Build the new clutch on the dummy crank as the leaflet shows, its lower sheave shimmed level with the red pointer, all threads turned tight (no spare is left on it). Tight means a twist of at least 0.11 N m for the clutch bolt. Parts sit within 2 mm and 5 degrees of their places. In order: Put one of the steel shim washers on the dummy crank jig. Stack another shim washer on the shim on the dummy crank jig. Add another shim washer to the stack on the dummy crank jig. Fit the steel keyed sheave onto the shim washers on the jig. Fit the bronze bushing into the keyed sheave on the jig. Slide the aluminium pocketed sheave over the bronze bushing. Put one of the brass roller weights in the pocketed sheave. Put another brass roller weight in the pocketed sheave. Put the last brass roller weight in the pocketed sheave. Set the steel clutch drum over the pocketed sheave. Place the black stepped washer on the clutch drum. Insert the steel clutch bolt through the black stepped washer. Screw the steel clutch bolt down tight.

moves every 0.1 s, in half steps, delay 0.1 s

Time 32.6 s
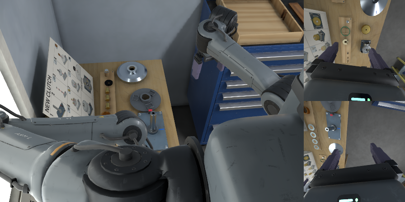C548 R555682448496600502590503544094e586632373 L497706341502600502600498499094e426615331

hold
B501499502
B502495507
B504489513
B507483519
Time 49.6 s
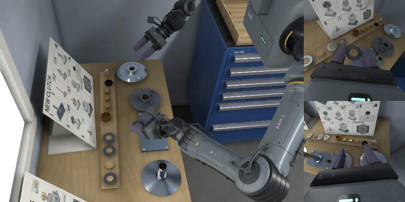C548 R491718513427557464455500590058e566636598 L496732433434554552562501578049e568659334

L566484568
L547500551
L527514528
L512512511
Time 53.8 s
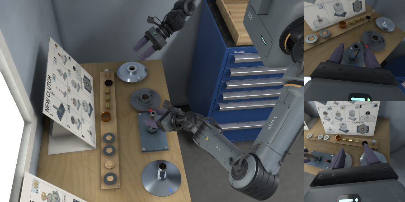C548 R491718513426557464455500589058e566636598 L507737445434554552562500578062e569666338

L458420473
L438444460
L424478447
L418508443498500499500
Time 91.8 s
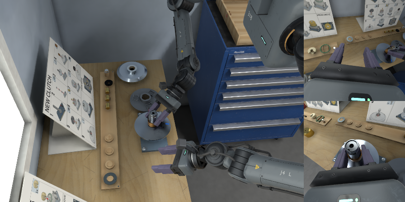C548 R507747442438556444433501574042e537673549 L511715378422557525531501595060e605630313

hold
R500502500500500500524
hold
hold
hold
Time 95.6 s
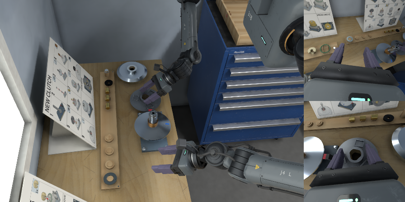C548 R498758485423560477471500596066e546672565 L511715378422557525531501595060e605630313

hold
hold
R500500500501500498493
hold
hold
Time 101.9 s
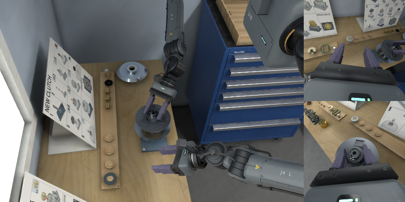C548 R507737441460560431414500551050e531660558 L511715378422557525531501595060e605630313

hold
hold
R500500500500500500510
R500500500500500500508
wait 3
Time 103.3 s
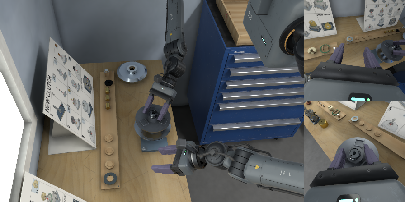C548 R508735441460560431414500551058e531659559 L511715378422557525531501595060e605630313

R487422507500506500500
R477416513500512500500e490456523
R459432527499520502500e496464522
R445458536499528502500e503480520
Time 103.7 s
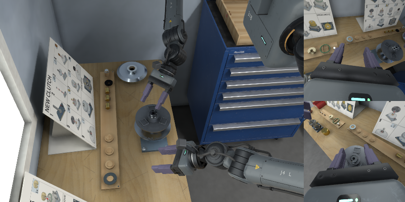C548 R502719444453560435419500558058e530651564 L511715378422557525531501595060e605630313

R436492541499534502500e507500510
R433520542498536503500e507514500
R433542545498536503500
R435554546499536504500
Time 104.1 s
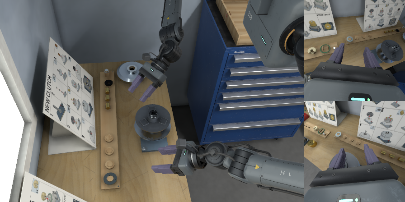C548 R488721454437558449437500578058e531653564 L511715378422557525531501595060e605630313

R434560547499536504500
R435566546499536502500
R436568547499538502500
R436566547498538503500
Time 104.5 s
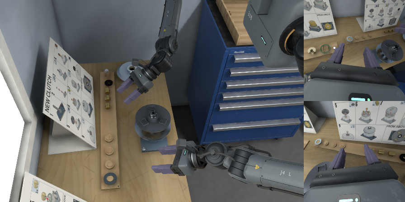C548 R473736464424557468461499592058e533662559 L511715378422557525531501595060e605630313

R438566545498536503500
R439562544500534503500
R453548535500526503500
R470534523499518502500
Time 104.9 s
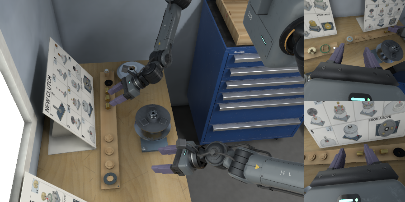C548 R460749474417555488486500599058e534670550 L511715378422557525531501595060e605630313

R486518512
hold
hold
R500500500
R500502500500502500493
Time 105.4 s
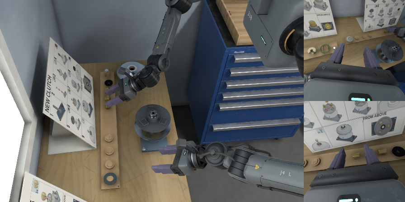C548 R459751475417555490488500599058e534671548 L511715378422557525531501595060e605630313

R496510499
R492518497500500500500
R490528497
R491534498500500500493
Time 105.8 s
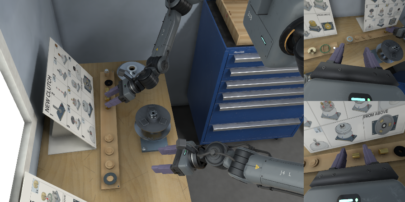C548 R457755474417554490488500599051e535673545 L511715378422557525531501595060e605630313

R496532499
R498526499500500500493
R500514500
hold
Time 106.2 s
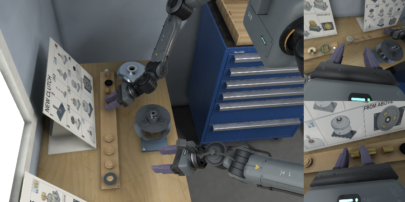C548 R456760474417554490489500599037e536675542 L511715378422557525531501595060e605630313

hold
R499502502500500500493
hold
R500500500500500500493
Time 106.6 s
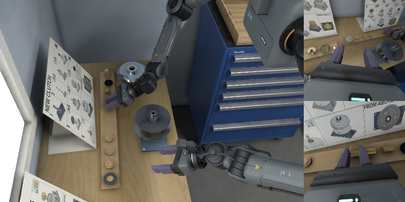C548 R456760474417554490489500599030e536675542 L511715378422557525531501595060e605630313

hold
R500498500500500500493
hold
R500500500
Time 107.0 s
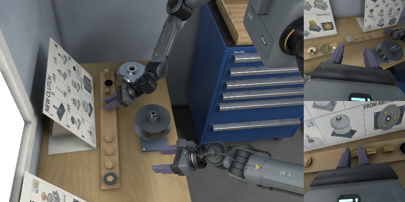C548 R456760474417554490489500599025e536675542 L511715378422557525531501595060e605630313

hold
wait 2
R502470497500498500500
R509438492501496498500
R524420475502490497500
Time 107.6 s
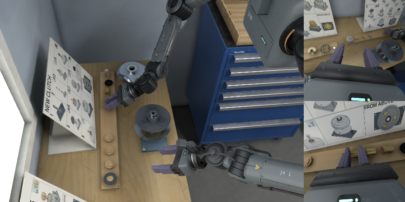C548 R457756474417555489488500599025e534672546 L511715378422557525531501595060e605630313

R543418457501484496500
R558428441502480494500
R567442433503476492500
R574452426504472491500
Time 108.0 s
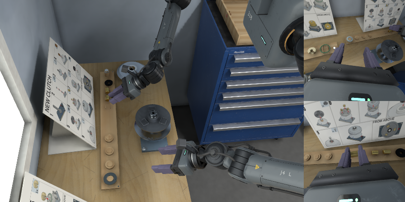C548 R467739464421558480475499597025e533666552 L511715378422557525531500595060e605630313

R577460425504470491500
R581466423503470490500
R581474423503470490500
R577490425503472492500
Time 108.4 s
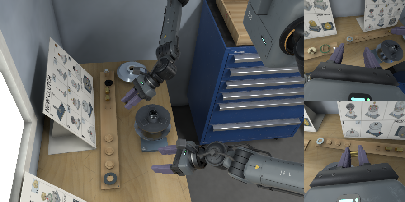C548 R487730445433565464452499588025e532666551 L511715378422557525531500595060e605630313

R567506435503476492500
R548522456502484494500
R524530478500492497500
R508522493498496499500
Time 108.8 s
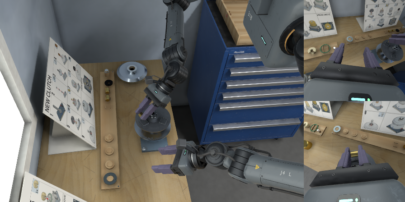C548 R498734435441568457441500581025e532669545 L511715378422557525531501595060e605630313

hold
hold
hold
R500502500
R500504500
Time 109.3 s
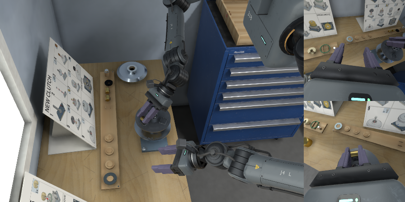C548 R498735435441568456440500580025e532670545 L511715378422557525531501595060e605630313

R500506500
R500506500
R500508500
R500508500
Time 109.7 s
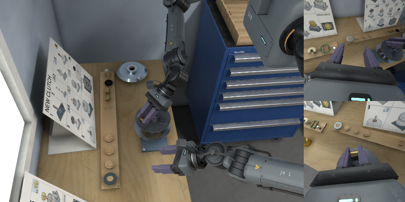C548 R498737435441568456440500580025e532670545 L511715378422557525531501595060e605630313

R500508500
R500506500
hold
hold
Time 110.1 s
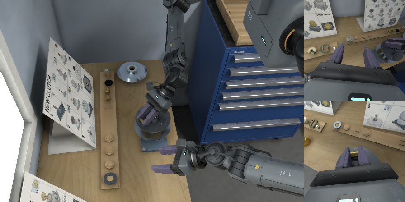C548 R498738435441568456440500580025e532670544 L511715378422557525531501595060e605630313

R500500500501500498512
hold
hold
hold
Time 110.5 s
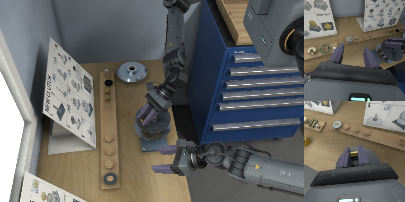C548 R498738435442569457440500580037e532670544 L511715378422557525531501595060e605630313

hold
hold
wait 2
R499472502
R495442506499502502500
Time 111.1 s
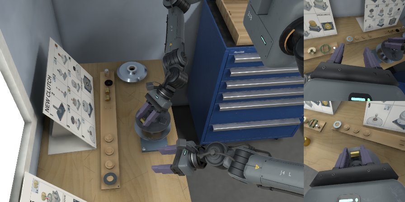C548 R498734435441568456441500580037e532670545 L511715378422557525531501595060e605630313

R480428523500506503500
R467434540499512504500
R451462561498518506500
R439496577497522508500 L500500500
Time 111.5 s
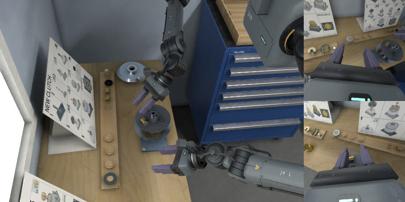C548 R491723444436566461448499585037e532666553 L511715378422557525531500595060e605630313

R434524583497524508500
R437544580497524508500
R439552577497522508500
R440556575497522508500
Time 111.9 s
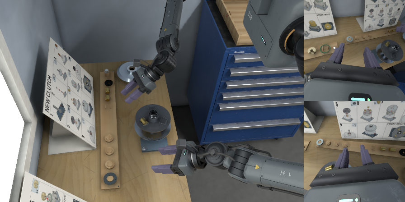C548 R477731461426561472463499593037e534663559 L511715378422557525531501595060e605630313

R442558576500522507500
R444558573500522507500
R444556573497522508500
R448556571497520508500
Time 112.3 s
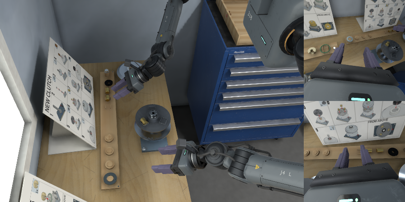C548 R464744478419557484480499598037e536666558 L511715378422557525531501595060e605630313

R460542555498516506500
R472528537498512503500
R484514518499506502500
hold
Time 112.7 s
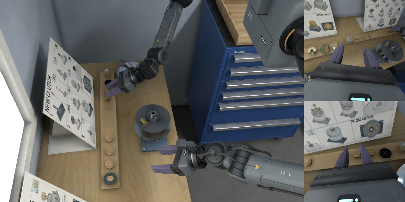C548 R457751487417554490488500599037e537669556 L511715378422557525531501595060e605630313

hold
hold
hold
R491524498
R484546498
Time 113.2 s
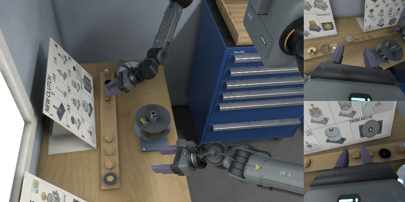C548 R456753487417554490488500599037e537670555 L511715378422557525531500595060e605630313

R491546496
R498532499
R500518503
R500506500
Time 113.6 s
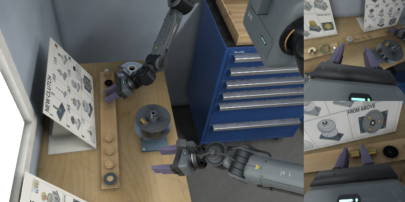C548 R455760486417554490488500599037e537673550 L511715378422557525531501595060e605630313

hold
hold
R500500500500500500493
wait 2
R500500500500500500493
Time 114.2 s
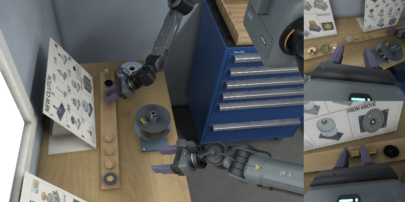C548 R455760486417554490488500599030e537673550 L511715378422557525531501595060e605630313

hold
R500500500500500500493
hold
hold
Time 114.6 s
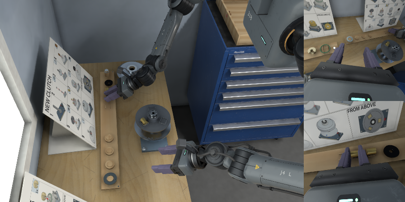C548 R455760486417554490488500599025e537673550 L511715378422557525531501595060e605630313

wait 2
R510474493501502498500
R525448481501506496500
R544438466498512493500
R562440455499516492500
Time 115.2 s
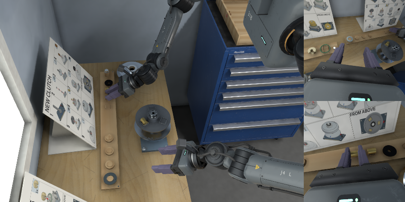C548 R459753483418556493492500600025e537671553 L511715378422557525531500595060e605630313

R572442445499518492500
R575444441497518490500
R576448440498520489500
R578450441498520489500
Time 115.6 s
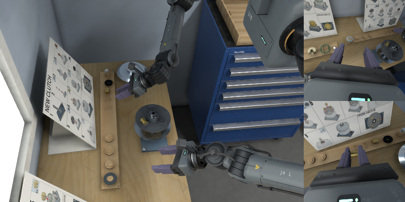C548 R477739470422563504507502600025e536672549 L511715378422557525531500595060e605630313

R580450438498520489500
R579454439498520489500
R580458438498520489500
R584462436498520489500
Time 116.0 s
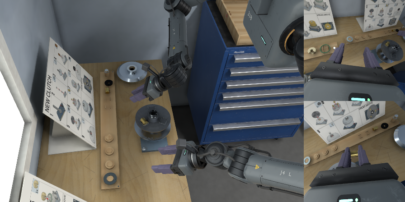C548 R494729457429569514521502598025e532673537 L511715378422557525531501595060e605630313

R587472436500522487500
R587486436500522487500
R576514443500518490500
R560540455499514492500
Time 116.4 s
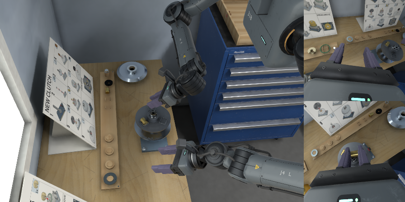C548 R511725445437575522534501594025e534678519 L511715378422557525531501595060e605630313

R536552472499508494500
R517546488
R504528498
hold
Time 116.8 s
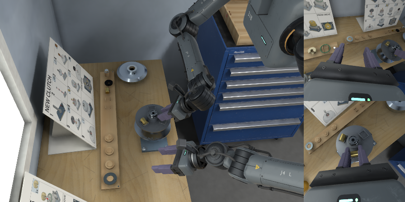C548 R517735440441577526539499592025e539682513 L511715378422557525531501595060e605630313

hold
hold
R498500499500502500500
R498504499
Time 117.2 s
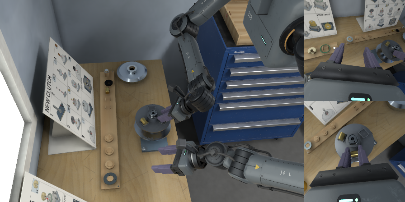C548 R517736440441577526540500592025e539682513 L511715378422557525531501595060e605630313

R500506497
R500508500
R500508500
R500508500
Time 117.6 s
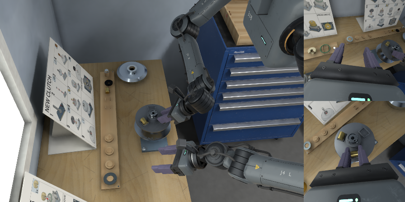C548 R517737440441577526540500592025e540683513 L511715378422557525531501595060e605630313

R500506500
R500504500
hold
hold
R500502500500500500512
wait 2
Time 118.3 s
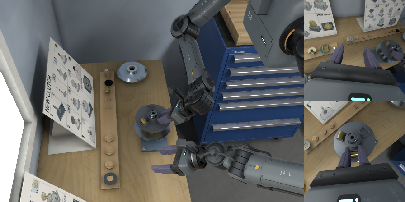C548 R517738440441577526540500592025e540683513 L511715378422557525531501595060e605630313

hold
hold
hold
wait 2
R498472503
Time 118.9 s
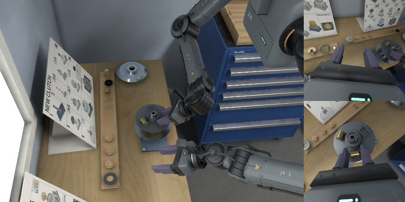C548 R517738440441577526540500592037e540683513 L511715378422557525531501595060e605630313

R492444507e474476508
R476430522500496503500e463468525
R461434538501490506500
R442456556501486508500
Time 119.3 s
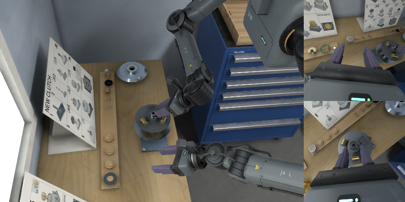C548 R511724446438575522535501594037e533677519 L511715378422557525531500595060e605630313

R432484566502484511500
R427506570502482511500
R428520568503482510500
R431530568503482510500
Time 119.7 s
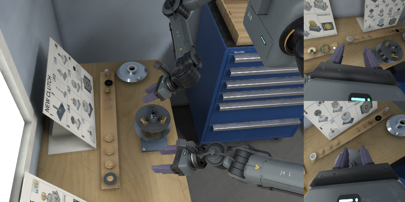C548 R497725459431570516524501597037e532672538 L511715378422557525531500595060e605630313

R432538566500484510500
R432540566500484510500
R433542565501482508500
R433544565501482508500e523490553
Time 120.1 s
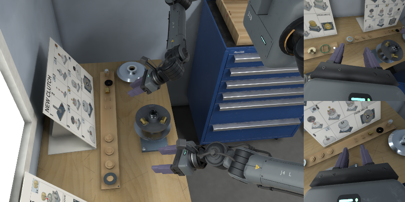C548 R480735476424564506509502600037e535669554 L511715378422557525531500595060e605630313

R434544563500484510500e520490543
R434544563500484510500e515490537
R436544564503482510500
R436542564503484510500
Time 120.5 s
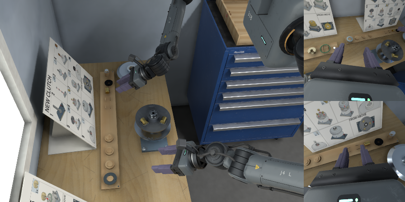C548 R467743488419559498498501600037e539667562 L511715378422557525531500595060e605630313

R439540559500484510500
R453532545500486507500
R469522531499492504500
R483512515
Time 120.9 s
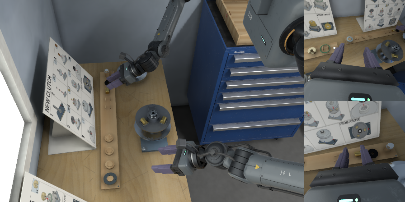C548 R456750499417554490489500599037e540666564 L511715378422557525531501595060e605630313

R496504505500498500500
hold
hold
R492524497
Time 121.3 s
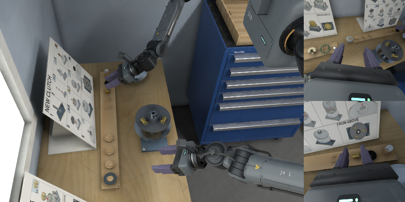C548 R456751499417554490488500599037e540666564 L511715378422557525531500595060e605630313

R484544495
R489546494
R496532499
R502518501
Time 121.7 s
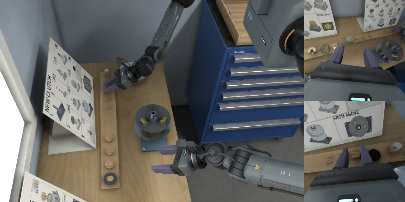C548 R453759498417555490488500599037e539670558 L511715378422557525531501595060e605630313

R500506500
hold
hold
R501498498500500500493
hold
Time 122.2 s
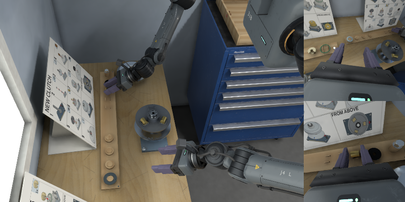C548 R454760498417555490488500599037e539671557 L511715378422557525531501595060e605630313

R500500500
hold
R500500500500500500493
R500500500
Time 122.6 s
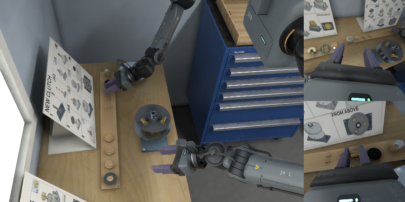C548 R454760498417555490488500599026e539671557 L511715378422557525531501595060e605630313

R500500500500500500493
hold
hold
hold
R508478493500494500500
